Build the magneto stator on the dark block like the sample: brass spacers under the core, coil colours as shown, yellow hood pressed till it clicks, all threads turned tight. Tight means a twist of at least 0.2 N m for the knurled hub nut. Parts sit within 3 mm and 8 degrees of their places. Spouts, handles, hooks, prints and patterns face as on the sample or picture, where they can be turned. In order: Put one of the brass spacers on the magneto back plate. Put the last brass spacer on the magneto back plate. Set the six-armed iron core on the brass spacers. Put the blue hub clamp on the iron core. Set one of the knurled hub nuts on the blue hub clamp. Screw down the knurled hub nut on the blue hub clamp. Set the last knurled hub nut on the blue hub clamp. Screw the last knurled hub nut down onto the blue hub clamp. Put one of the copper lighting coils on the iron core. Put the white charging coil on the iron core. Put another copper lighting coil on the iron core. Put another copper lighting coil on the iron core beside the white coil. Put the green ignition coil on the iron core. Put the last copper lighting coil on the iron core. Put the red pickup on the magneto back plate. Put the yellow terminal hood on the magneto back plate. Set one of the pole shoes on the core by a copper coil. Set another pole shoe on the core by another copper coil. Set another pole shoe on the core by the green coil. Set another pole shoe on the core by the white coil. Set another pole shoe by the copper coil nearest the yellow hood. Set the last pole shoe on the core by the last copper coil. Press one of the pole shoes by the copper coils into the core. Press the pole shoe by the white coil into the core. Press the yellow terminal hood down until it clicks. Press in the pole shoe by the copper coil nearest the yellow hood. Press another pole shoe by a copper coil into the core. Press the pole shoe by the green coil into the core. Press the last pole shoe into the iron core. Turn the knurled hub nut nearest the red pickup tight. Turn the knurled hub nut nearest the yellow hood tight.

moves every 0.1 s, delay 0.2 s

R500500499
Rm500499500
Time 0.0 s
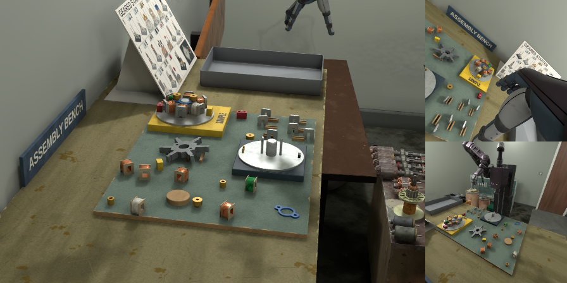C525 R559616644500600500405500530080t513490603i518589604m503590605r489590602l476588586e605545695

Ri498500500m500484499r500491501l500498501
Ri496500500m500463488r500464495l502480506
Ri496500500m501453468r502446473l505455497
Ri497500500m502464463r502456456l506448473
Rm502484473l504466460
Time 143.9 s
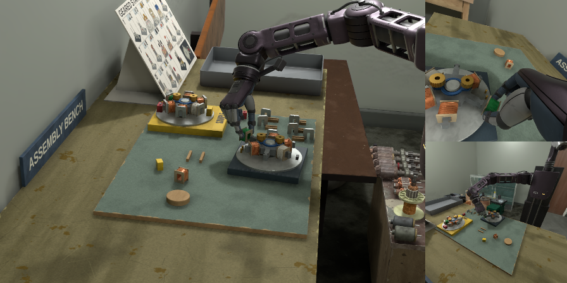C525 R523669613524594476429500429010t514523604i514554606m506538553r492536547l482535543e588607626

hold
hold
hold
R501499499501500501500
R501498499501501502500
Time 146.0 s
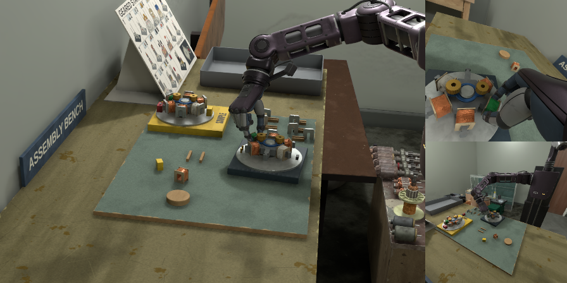C525 R529669608523595477429500430010t514523604i514554606m506538553r492536547l482535543e595606628

R504499495
R504499495
R503499496
hold
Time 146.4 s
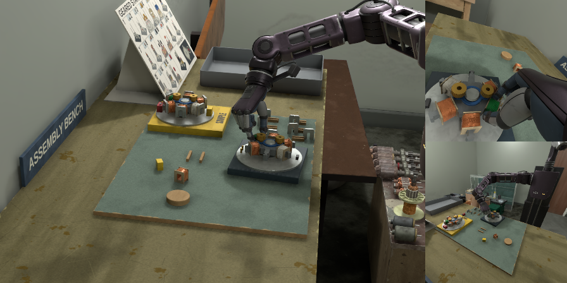C525 R530669607522595477428500430010t513523604i514554606m506538553r492536547l482535543e596606629

R500499499
hold
hold
hold
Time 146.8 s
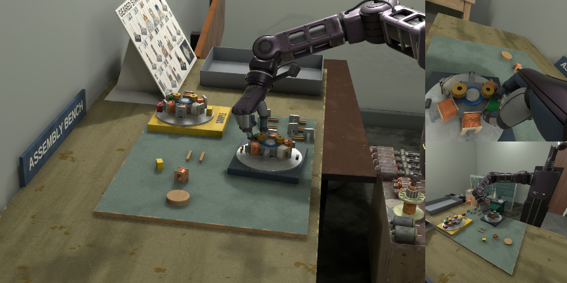C525 R530669607522595477428500430010t513523604i513554606m506538553r492536547l482535543e597606629

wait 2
Rt501508498i500492498
Rt501500500i500499500
Rt500498500i500502500
Rt500496500i501504500
R501500499t500494500i500508500m500499502r500500501l500500501
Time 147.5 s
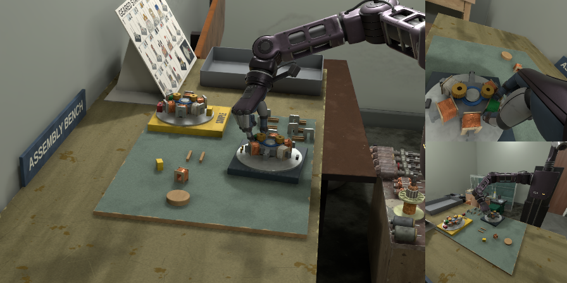C525 R530669607523595477428500430013t513521605i513555606m506538553r492536547l482535543e597606629

Ri500507499m500500505r500497503l501498502
Rt500498500i499504499r500498505l500499504
Rt500501500i500500499m500500505r500499503l500499503
R500494499m499500504r500500502
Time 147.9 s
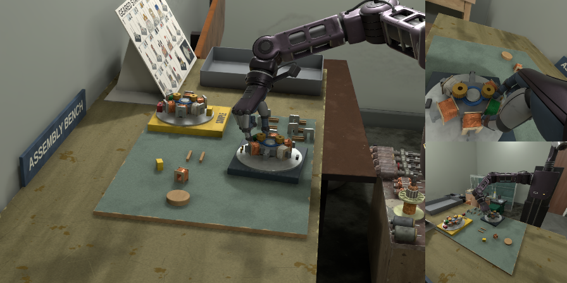C525 R530669607523595477429500430021t513516605i513562605m506537557r492533550l482533545e597606629

R501483498i500499500m499499504r500500504l500500501
R497475496501503501500r500501503l500500501
R490473492503510503500r500501503l500500501
R481482486506518504500t500499500i500501500r500500502l500500501
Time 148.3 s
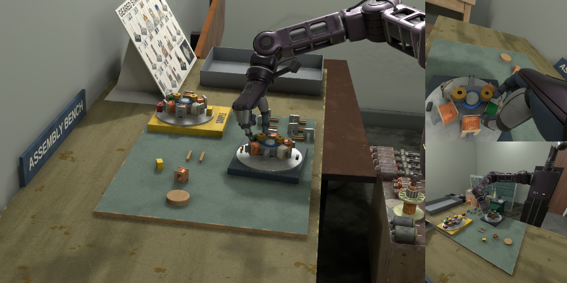C525 R530664606522595477428500431019t513517605i513562605m505536562r492534554l482533547e598604629

R474495481509525505500l500500501
R470505478510528505500l501500502
R470508478510528505500
R471508478510527504500
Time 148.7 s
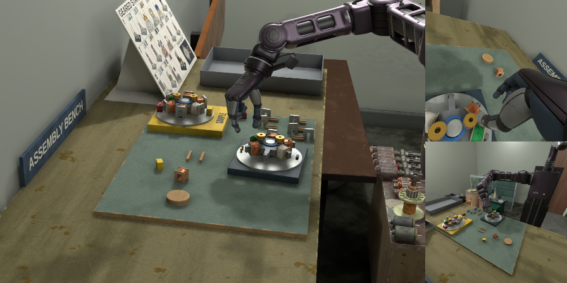C525 R521660601511598481412501452020t513517605i513562605m505536562r492534556l482533548e600602629

R470509477511527503500
R468509476511528502500
R466510476512530501500
R465510476513531500500
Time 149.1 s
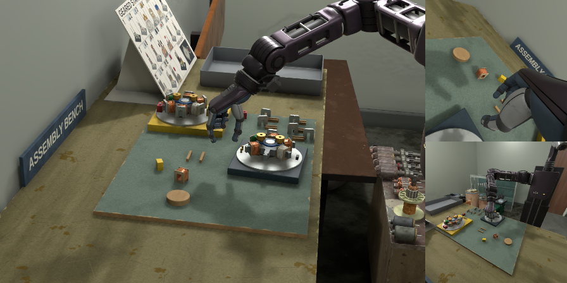C525 R508664591501600495400501493020t513516605i513563605m505536562r492534556l482533550e587599625

R465510476512531499500
R467510478511529498500e441505457
R475509483509523497500e453503460
R483507488507516498500
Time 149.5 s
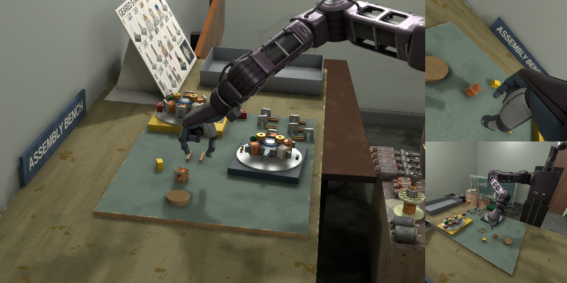C525 R495668583503600509404500529020t513516605i513563605m505536562r492534556l482533550e569601616

R493506494504508498500
R498503497
R501502499
hold
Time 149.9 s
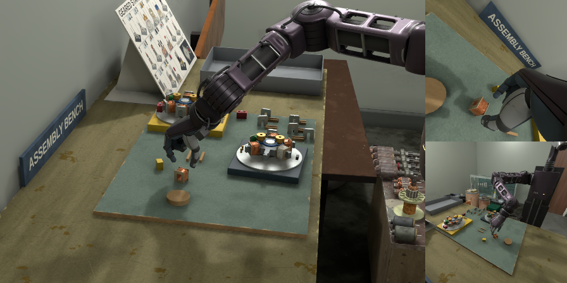C525 R489671580508598516412500547020t513516605i513563605m505536562r492534556l482533550e556603603

hold
hold
R499503497500501500500
R497507496
R497510496499501500500
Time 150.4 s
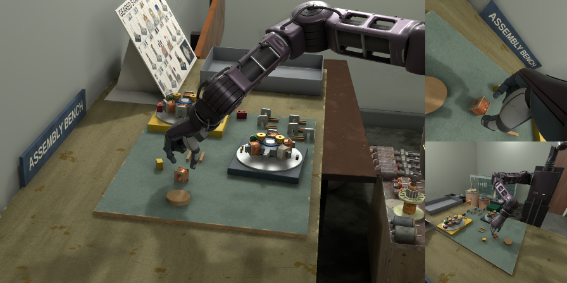C525 R489671579508598516412500547020t513516605i513563605m505536562r492534556l482533550e555603603

R499511497t500506500i500496500
R501509499
R501507499
Rt500505500i500496500
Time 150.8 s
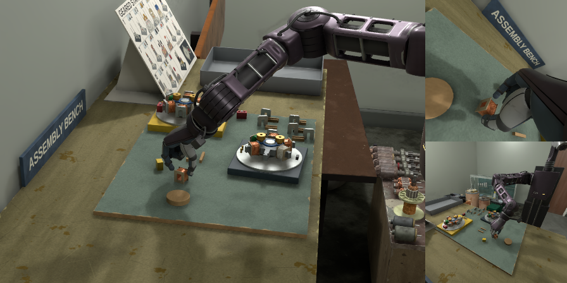C525 R488676579509599515412500548015t513520605i513560605m505536562r492534556l482533550e554606601

Rt500504500
Rt500504500i500496500
Rt500502499i500498499
Rt500507498i500492498m500500499r500500498l500500499
